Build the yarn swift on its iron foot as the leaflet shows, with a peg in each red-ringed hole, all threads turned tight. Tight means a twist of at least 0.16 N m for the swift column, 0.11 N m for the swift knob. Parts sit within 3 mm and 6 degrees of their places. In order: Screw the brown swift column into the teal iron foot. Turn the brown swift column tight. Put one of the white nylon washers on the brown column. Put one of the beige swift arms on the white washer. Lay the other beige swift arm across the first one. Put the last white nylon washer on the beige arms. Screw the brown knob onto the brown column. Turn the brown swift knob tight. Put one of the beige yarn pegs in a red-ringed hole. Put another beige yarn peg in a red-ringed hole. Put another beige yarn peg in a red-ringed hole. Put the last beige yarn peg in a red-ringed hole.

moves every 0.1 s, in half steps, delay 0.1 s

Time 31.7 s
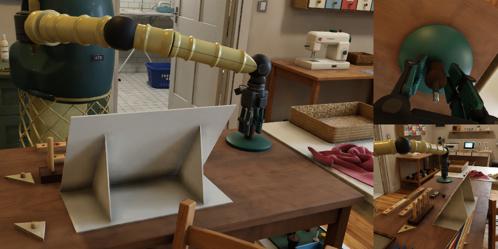C519 R568628611499600500574501568045e452549595

R500498500500402500500
R500500500500418500500
R500500500500440500500
R499500502500468500500
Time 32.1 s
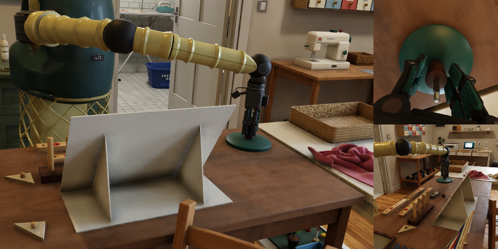C519 R568628611499600500515500599045e451551595

R499500502500490500500
R500500500
hold
hold
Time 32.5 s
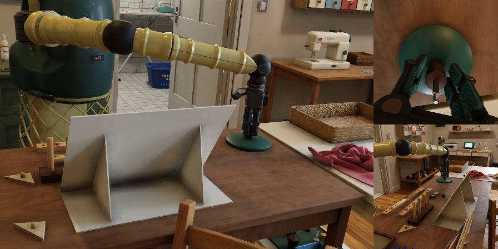C519 R568628611499600500506500600045e451551595

R500498500500500500460
R500498500500500500460
R499500502500500500460
R500500500500502500490
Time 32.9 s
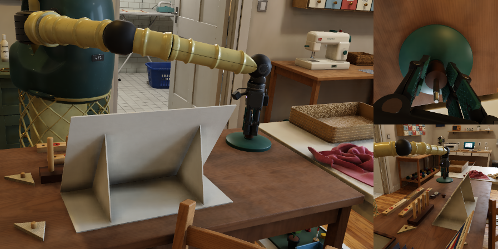C519 R568628611499600500506500600031e451551595

R500500500500510500490
R500500500498530499490
R500500500500556500500
R500500500500580500500
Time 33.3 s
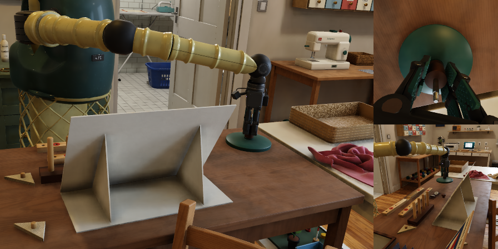C519 R568628611499600500517500599031e451551595

R500500500499594502500
R500500500500600500500
R500500500500600500500
R500500500499602502500
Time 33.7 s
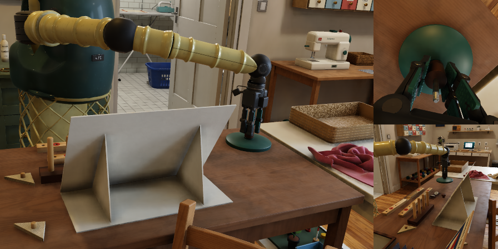C519 R568628611499600500582500558031e452549595

R500500500500602500500e501480506
R500500500500600500500
R500500500499600502500
R500500500499602502500
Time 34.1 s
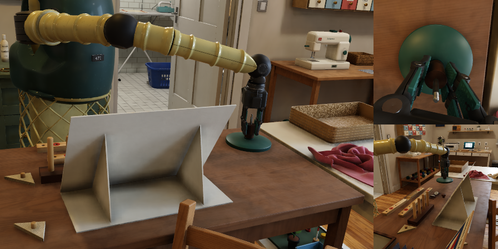C519 R568628611499600500599501484031e452545597

R500500500500602500500
R500500500500602500500
R500502500500602500500
R500502500500600500500
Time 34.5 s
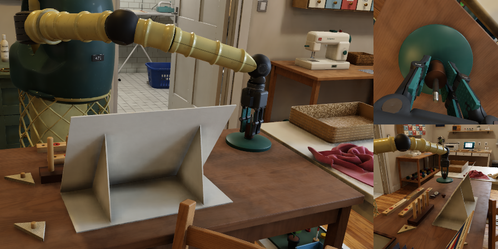C519 R568628611499600500559500419031e452542598

R500502500500600500500
R500502500500602500500
R500502500500602500500e505476514
R500502500500600500500
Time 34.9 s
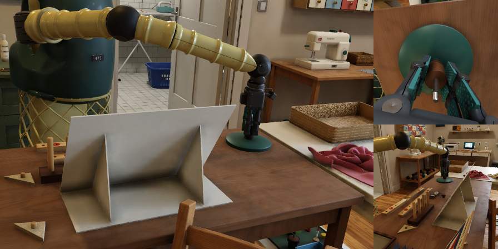C519 R568628611499600500485500401031e453538600

R500502500500600500500
R500502500500602500500
R500502500500602500500
R500502500500602500500
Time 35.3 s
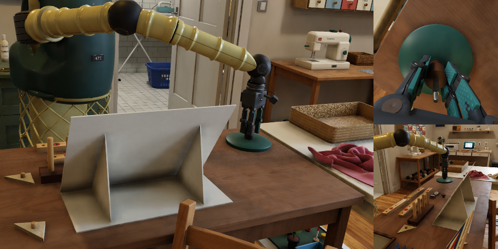C519 R568628611499600500426500433031e454535602

R500502500500602500500
R500502500500602500500
R500500500500592500500
R500500500500572500500
